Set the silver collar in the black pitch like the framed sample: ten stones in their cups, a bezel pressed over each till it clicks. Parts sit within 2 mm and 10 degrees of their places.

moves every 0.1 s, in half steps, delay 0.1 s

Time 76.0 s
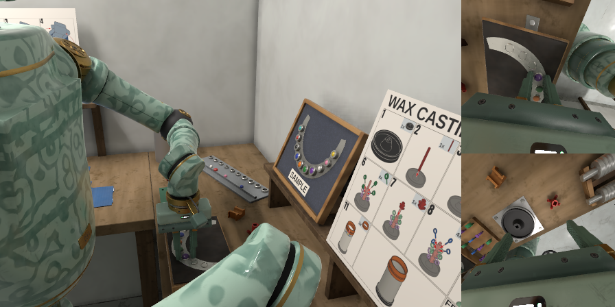C523 R510612309500600499493500400110e449561270 L477635413500600499403500476021e465583485

L498498499
L498490499
L500482506
L503476530500498500500
L504476558500496500500e480482555
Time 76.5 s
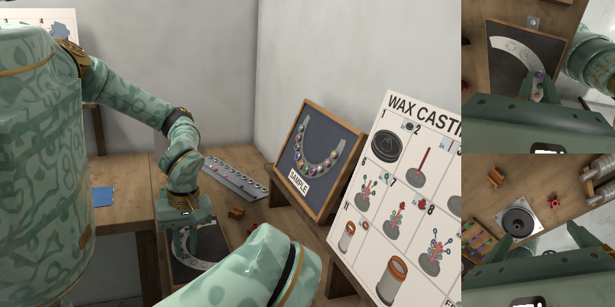C523 R510612309500600500493500400110e449561270 L477632414500600499403500476021e465582485

L504484585500494500500e461484576
L507496603500494500500
L507500609500494500500
L507500609500494500500
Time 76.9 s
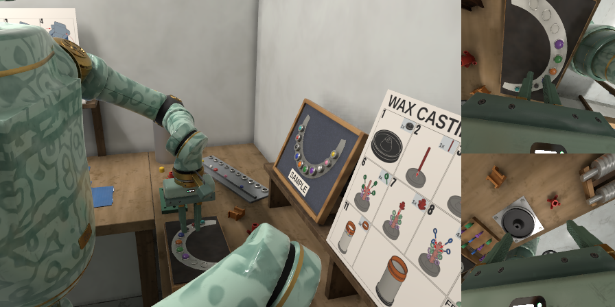C523 R510612309500600500493500400110e449561270 L478630434500600499404500472021e457578501

L509500610502494501500
L509500610502494501500
L507498609500494500500
L507498609500494500500
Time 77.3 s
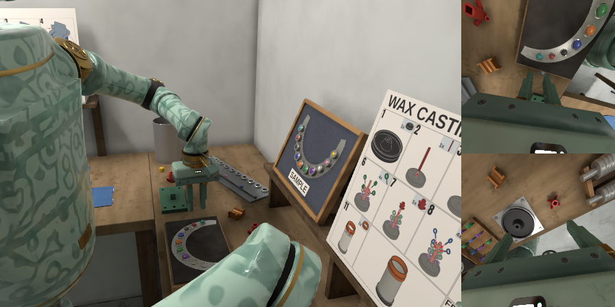C523 R510612309500600500493500400110e449561270 L480630458500600499405500467021e443569517

L507500609500494500500
L509500610500492500500
L509498610502492501500
L507498609502494501500
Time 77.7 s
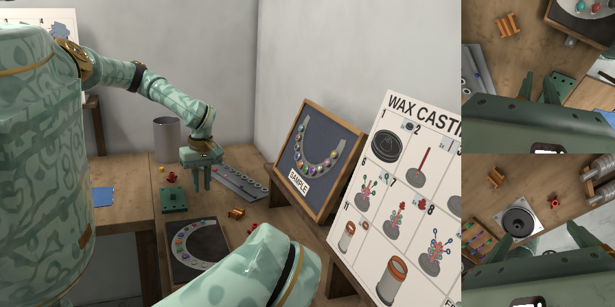C523 R510612309500600500493500400110e449561270 L482630482500600499407499462021e429559527

L507498607501494498500
L507500607501494498500
L509498610500494500500
L509498610500494500500
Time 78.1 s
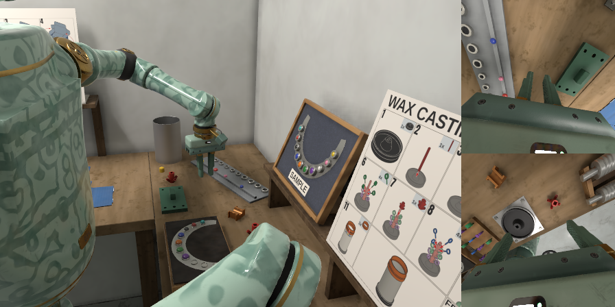C523 R510612309500600500493500400110e449561270 L483630506500600499409500458021e420550531

L507500609502494501500
L507504607503494499500
L508516599501494498500
L506528586500494500500
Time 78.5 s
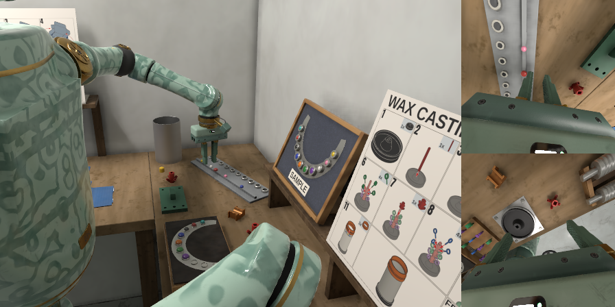C523 R510612309500600500493500400110e449561270 L485631530500600499411500454021e418547532

L502534558
L501532530503498499500
L501520511
hold
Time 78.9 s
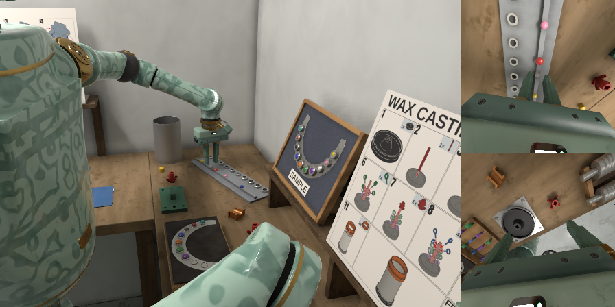C523 R510612309500600499493500400110e449561270 L486637542500600499412500452021e420551531

L498500499
hold
hold
hold
L498504499
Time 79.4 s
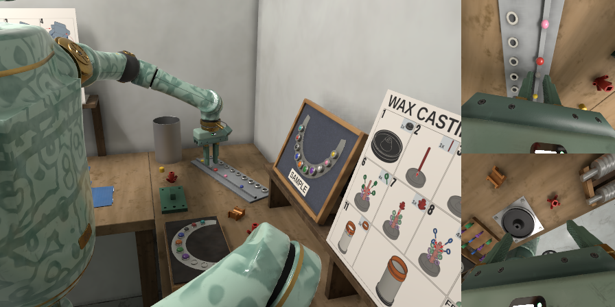C523 R510612309500600499493499400110e449561270 L485638542501600499412500452021e420552531

L497510501
L497512501
L497510501
L497506501
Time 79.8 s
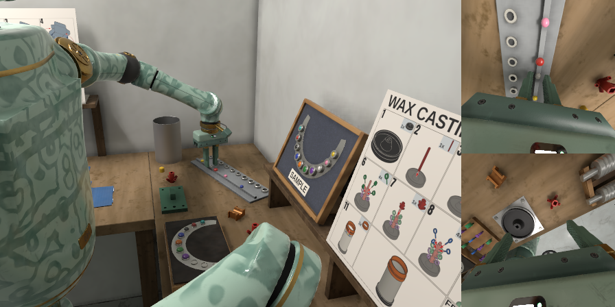C523 R510612309500600499493500400110e449561270 L485640542501600499412500452021e421553530

L500504500
hold
hold
L500498500500500500488
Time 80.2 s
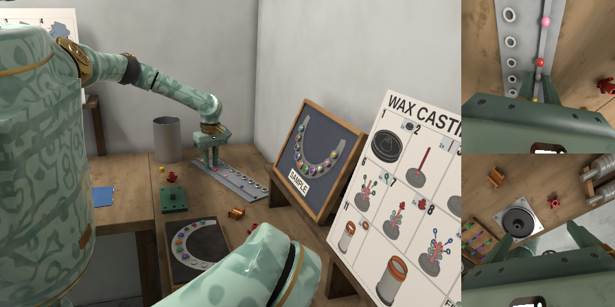C523 R510612309500600499493500400110e449561270 L485641542501600499412500452021e421553530

hold
hold
hold
L498498499
L498494499
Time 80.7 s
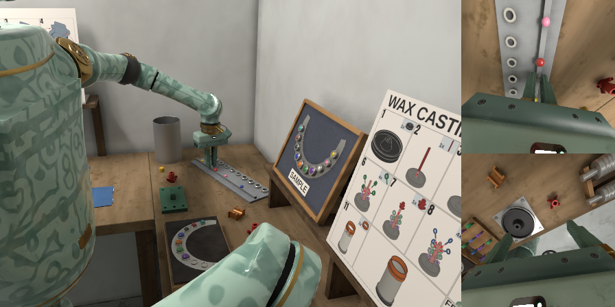C523 R510612309500600499493499400110e449561270 L485641542501600499412500452011e421553530

L498486499
L500478500
L500474500
L500482500
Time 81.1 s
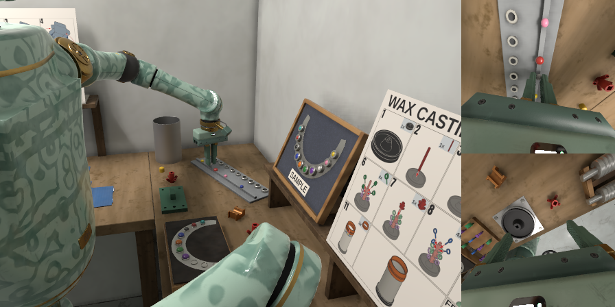C523 R510612309500600499493499400110e449561270 L485637542501600499412500452011e420552531

hold
hold
hold
L499482485
L499466464
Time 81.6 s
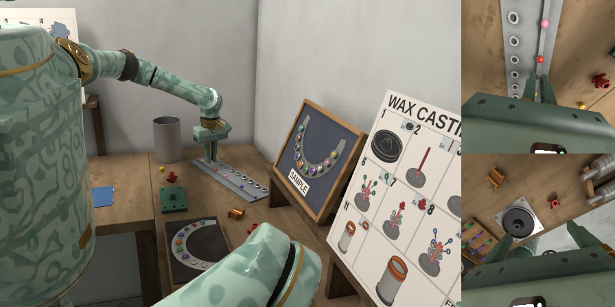C523 R510612309500600499493499400110e449561270 L485636542500600499412500452011e420551531

L498470436
L497482413
L497490400
L496496396
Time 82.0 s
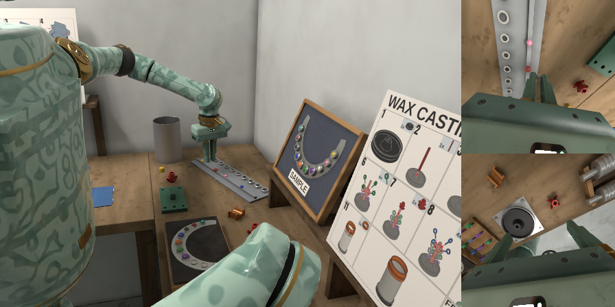C523 R510612309500600499493499400110e449561270 L485630529501600500412501452011e418547532

L497500394
L497502394
L496502396
L496500396
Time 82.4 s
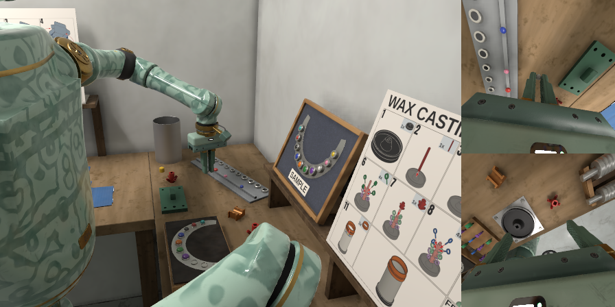C523 R510612309500600499493499400110e449561270 L484630505501600500412501452011e420550531

L496500396
L496500396e547538477
L496500396
L496500396
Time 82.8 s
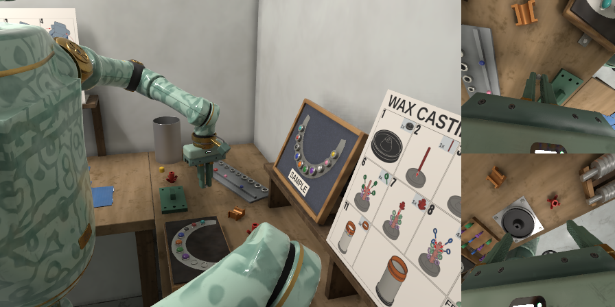C523 R510612309500600499493499400110e449561270 L484630482501600500412500452011e428559527

L497500394
L497500394
L497500394
L496500396
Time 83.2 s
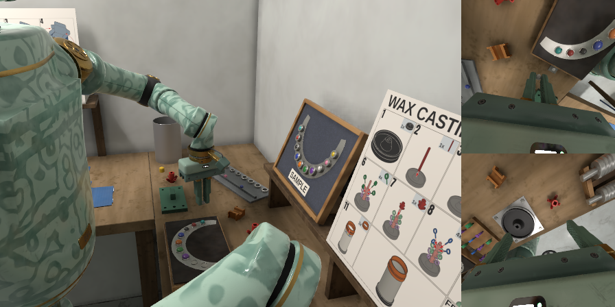C523 R510612309500600499493499400110e449561270 L483630459501600499412500452011e441569519

L496498396
L496498396
L494500395
L495500398
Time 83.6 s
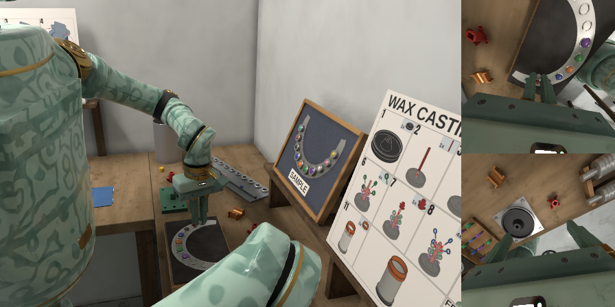C523 R510612309500600499493499400110e449561270 L483630436501600500412500452011e456576504

L496500402
L495502410
L496508436e517518442
L498514461
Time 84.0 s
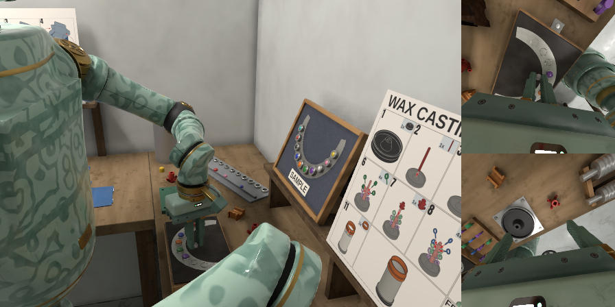C523 R510612309500600499493499400110e449561270 L482630414500600500412500452011e467579485

L499510483
hold
hold
hold
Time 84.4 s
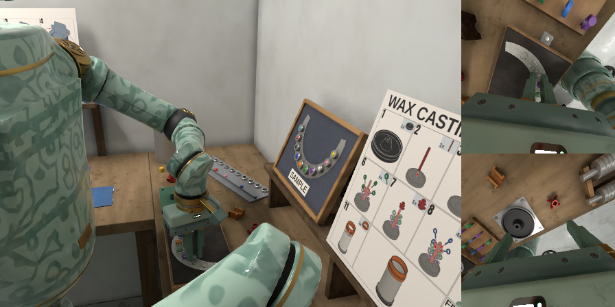C523 R510612309500600499493500400110e449561270 L482632409501600500412500452011e468581480

hold
L500506500
L500510500
L500510500
L498506499
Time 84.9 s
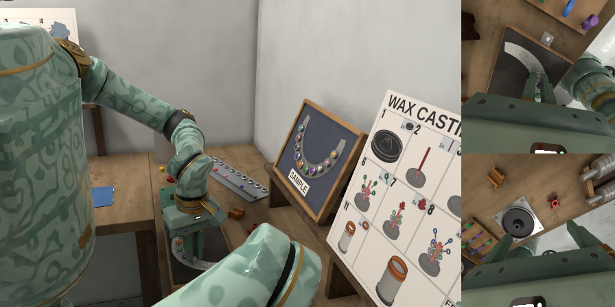C523 R510612309500600500493500400110e449561270 L482633409501600499412500452011e467582480

L497504501
L497504501
hold
L500500500
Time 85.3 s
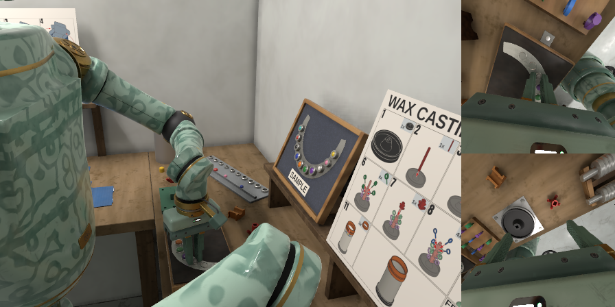C523 R510612309500600500493500400110e449561270 L482635409501600499412500452011e467583480

hold
hold
L500500500500500500506
hold
L498498499
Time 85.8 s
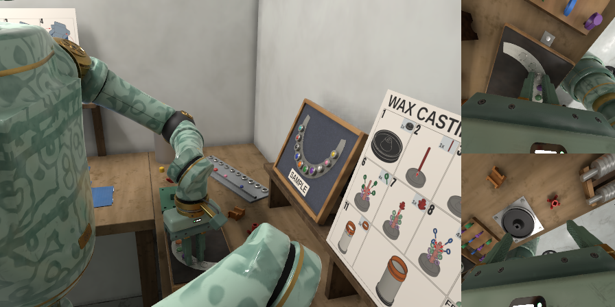C523 R510612309500600499493500400110e449561270 L482635409501600499412500452017e467583480

L498490499
L501482504
L503476528500498500500
L509476557500496500504
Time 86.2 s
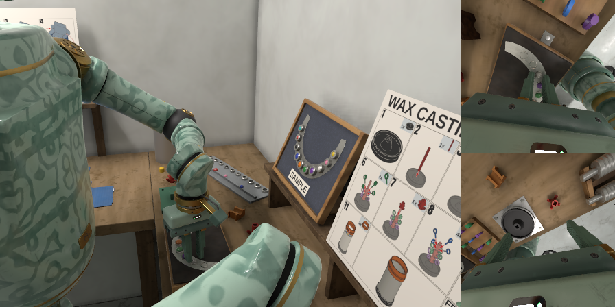C523 R510612309500600500493500400110e449561270 L482632410501600499412500452017e467582481

L513484584500494500500
L514494601499494502500e456486585
L514500607499494502500
L516500608500492500500
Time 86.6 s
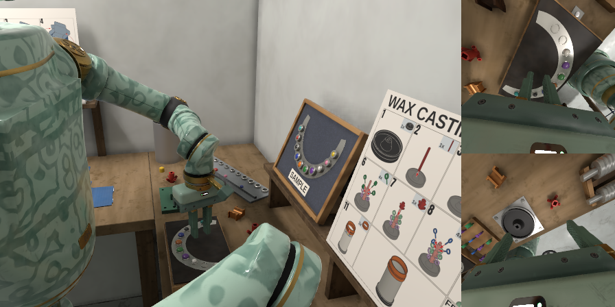C523 R510612309500600500493500400110e449561270 L485630429500600499415499448021e462578496

L516500608503492499500
L514500607502492501500
L514500607500492500500
L516500608500494500500
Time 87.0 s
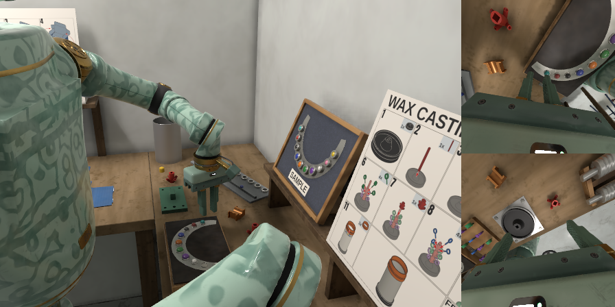C523 R510612309500600500493500400110e449561270 L488630453500600499418500443021e449572512

L516498608502494501500
L516498606502492501500
L516500606500492500500
L514500607501492498500
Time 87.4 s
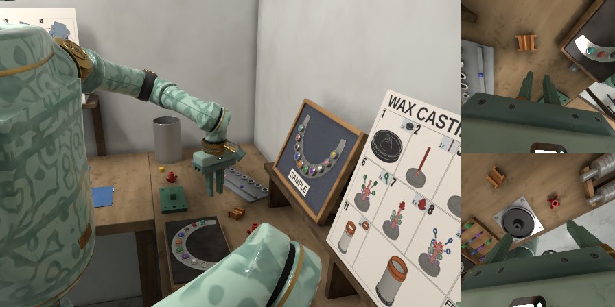C523 R510612309500600500493500400110e449561270 L492630477500600499421499439021e438564522

L514498607501494498500
L516498606500494500500
L516500606500492500500
L514504605503492499500
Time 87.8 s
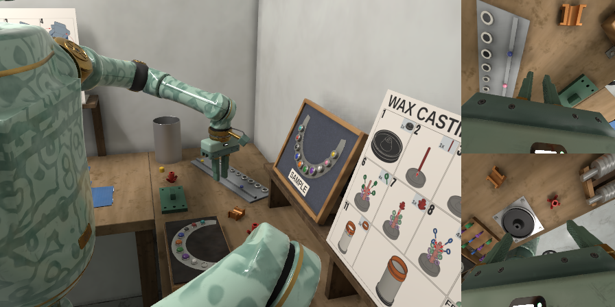C523 R510612309500600500493500400110e449561270 L495630501500600499424499435021e430558527

L512516599503494499500
L510528585500494500500
L509532557
L505532529
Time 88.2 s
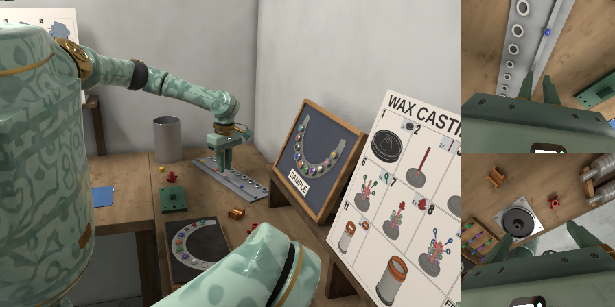C523 R510612309500600500493500400110e449561270 L497634521500600499428499431021e428557528

L501520511
hold
hold
hold
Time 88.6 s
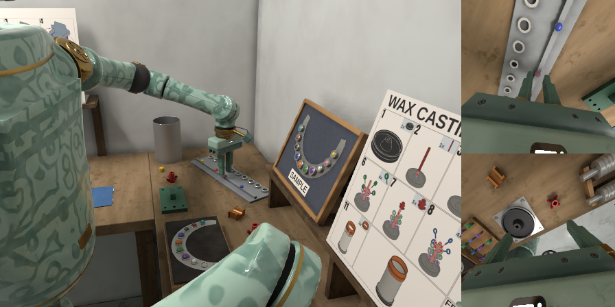C523 R510612309500600499493500400110e449561270 L498638523500600499428500431021e429559527

hold
L500506500
L503510499
L503512499
L500510500
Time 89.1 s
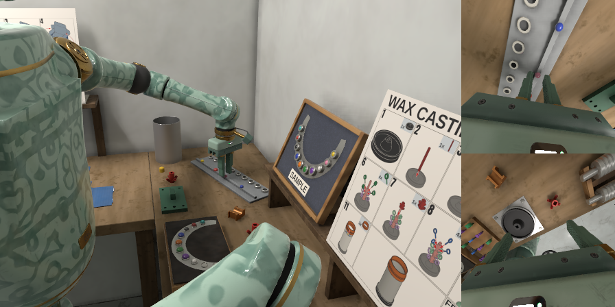C523 R510612309500600499493500400110e449561270 L498639523500600499428500431021e430560526

hold
L500502500
hold
hold
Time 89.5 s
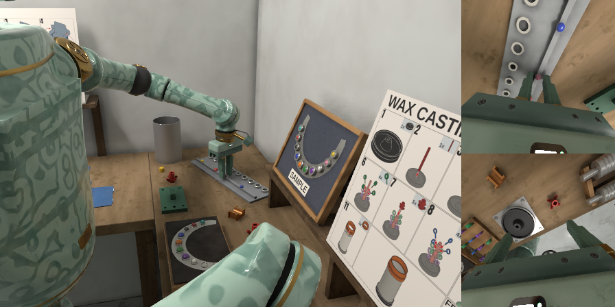C523 R510612309500600499493500400110e449561270 L498641523500600499428500431021e430561526

L500498500500498500489
hold
hold
L498500499500500500497
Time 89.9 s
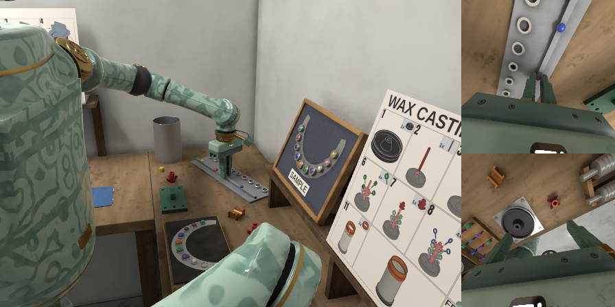C523 R510612309500600499493500400110e449561270 L498641523500600499428500430011e430561526

hold
hold
L500498500
L500494500
L500486500
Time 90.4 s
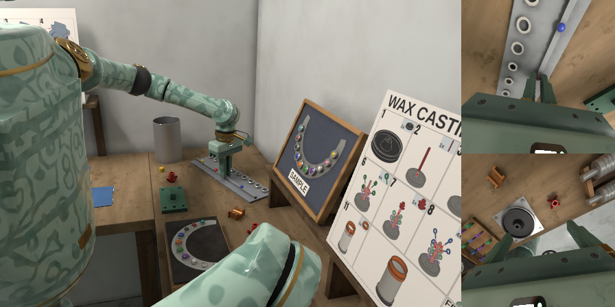C523 R510612309500600499493500400110e449561270 L498641523500600499428499430010e430561526

L500478500
L498474499
L497482501
hold
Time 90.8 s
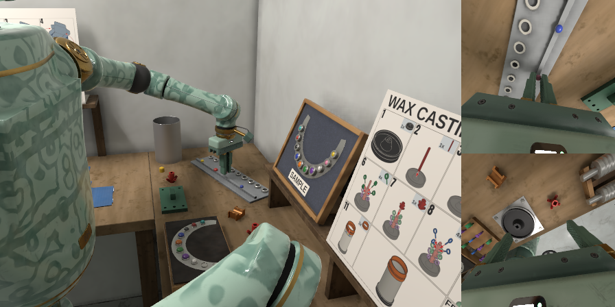C523 R510612309500600499493499400110e449561270 L498637523500600499428500430010e429559527

hold
hold
L499482485
L497468465
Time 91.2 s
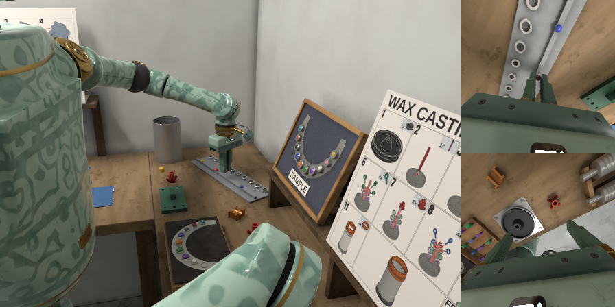C523 R510612309500600499493499400110e449561270 L498636523500600499428499430010e429559527

L494470441
L491480417
L489490404
L490496400
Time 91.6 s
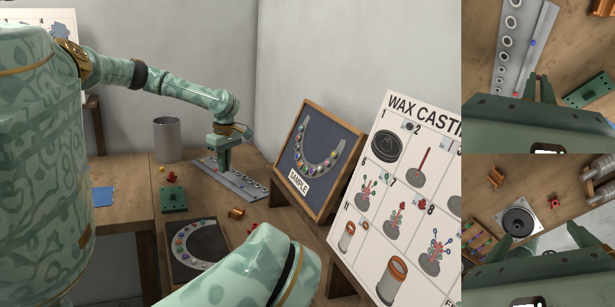C523 R510612309500600499493499400110e449561270 L497630508501600499428500430010e429557528

L491500398
L489500398
L489500398
L491500398500502500500
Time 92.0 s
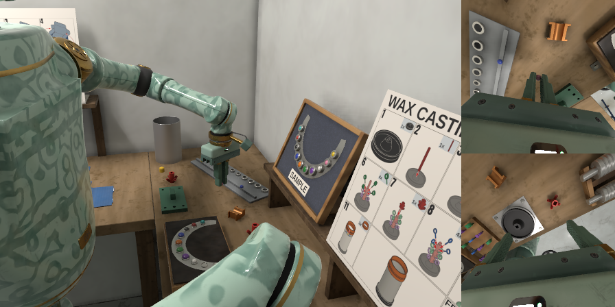C523 R510612309500600499493499400110e449561270 L495630486500600499428500430010e433561525

L491500398
L489500398
L488500400
L488500400
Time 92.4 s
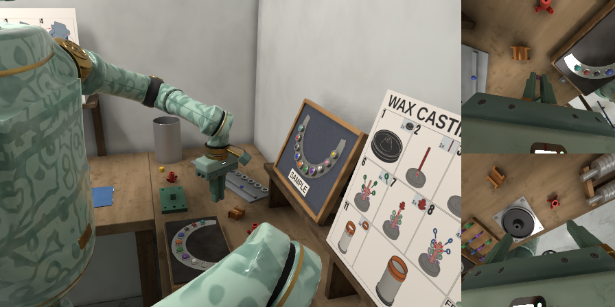C523 R510612309500600499493499400110e449561270 L493630463501600500428500431010e443568518

L491498398
L489500398
L489500398
L491498398
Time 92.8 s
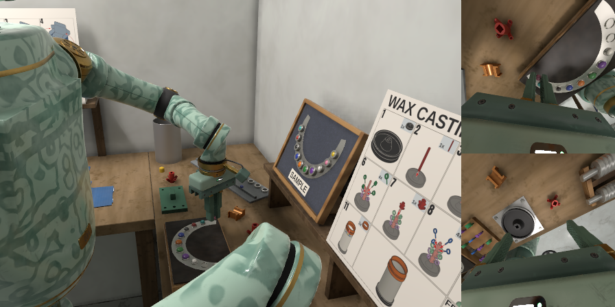C523 R510612309500600499493499400110e449561270 L491630441500600500428500431010e455574507

L490498400
L488500400
L488502406e535518423
L492502415e525518428
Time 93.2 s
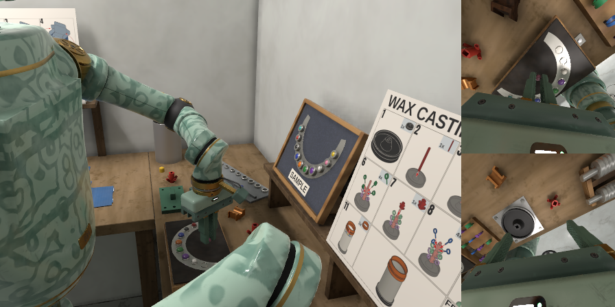C523 R510612309500600499493499400110e449561270 L489630418500600500428500431011e466577490

L492508439
L495512463498500499500
L497510484
hold
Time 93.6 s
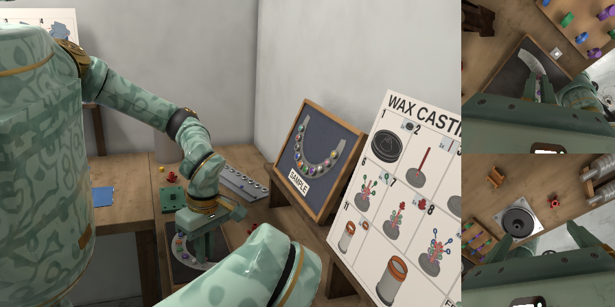C523 R510612309500600499493499400110e449561270 L488632407500600500428500431011e470580478

L498500499
hold
hold
L500498500
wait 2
L500504500
L500510500
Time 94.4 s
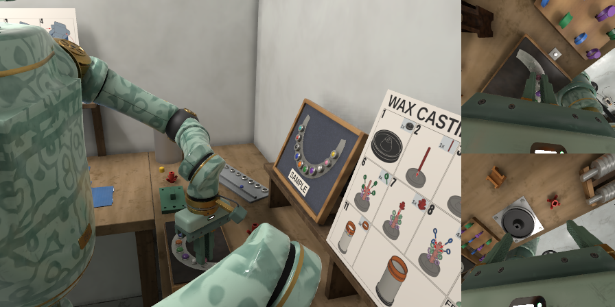C523 R510612309500600500493500400110e449561270 L488632406501600499428500431011e470581477

L497510501
L497508501
hold
L500504500
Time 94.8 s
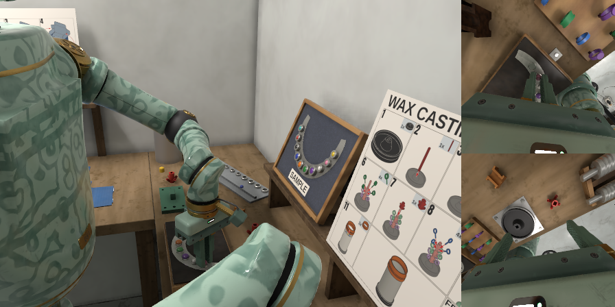C523 R510612309500600500493500400110e449561270 L488634407501600499428500431011e469582477

hold
hold
L500500500500500500506
hold
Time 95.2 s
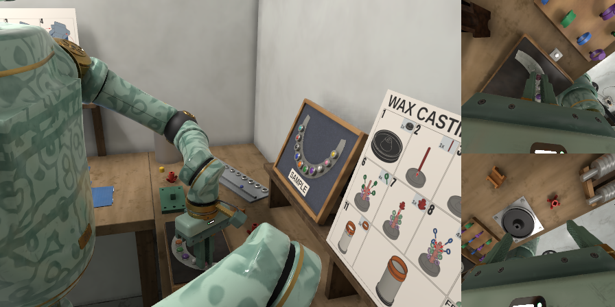C523 R510612309500600499493500400110e449561270 L488635407501600499428500431011e469582477

hold
hold
L498498499
L498490499
L500482506
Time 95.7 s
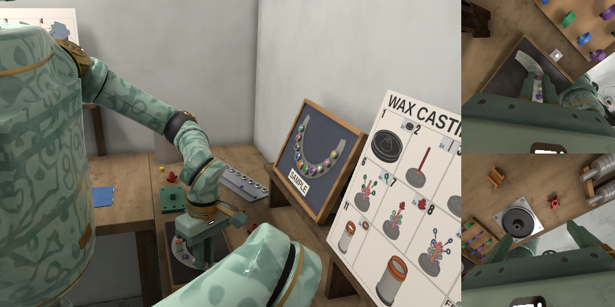C523 R510612309500600500493500400110e449561270 L488635406500600499428500431017e469582477

L503476528500502500500
L507476557500506500504
L509484583500510500500
L508496599500512500500
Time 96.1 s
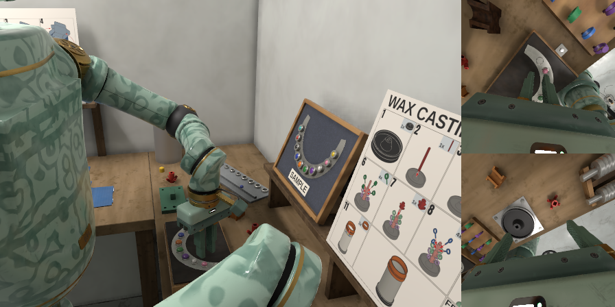C523 R510612309500600500493500400110e449561270 L489630413501600499426500432021e469579483

L508500606502512501500e450492583
L507500607502512501500
L505500607500512500500
L503500606500514500500
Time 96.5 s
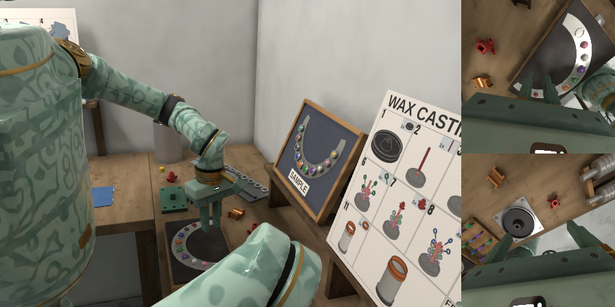C523 R510612309500600500493500400110e449561270 L491630435501600499420500439021e458576501

L501500608502514501500
L499498607502512501500
L497498606500512500500
L497500606500512500500
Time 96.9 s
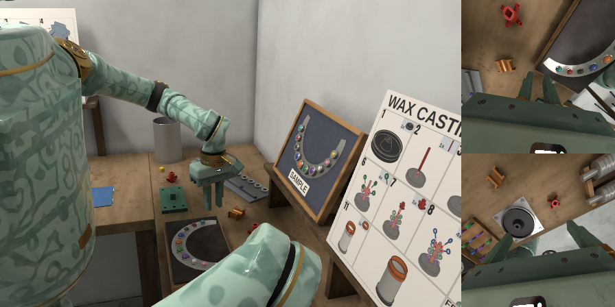C523 R510612309500600500493500400110e449561270 L491630459500600499415500448021e445570516

L495500606500512500500
L493498607502512501500
L491498606502512501500
L491498606500514500500
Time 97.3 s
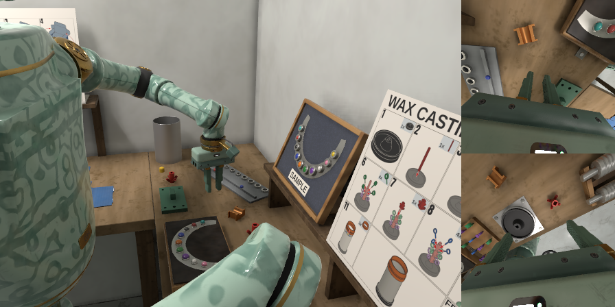C523 R510612309500600500493500400110e449561270 L490630483500600499410500456021e432561525

L489500606500514500500
L486500607501512498500
L483498606501512498500
L483498604500512500500
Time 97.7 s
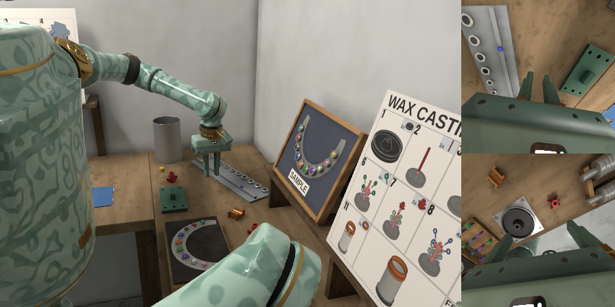C523 R510612309500600500493500400110e449561270 L487630506500600499406500465021e422552530

L481498603500512500500
L479500605502514501500
L479500605502514501500
L478504602500512500500
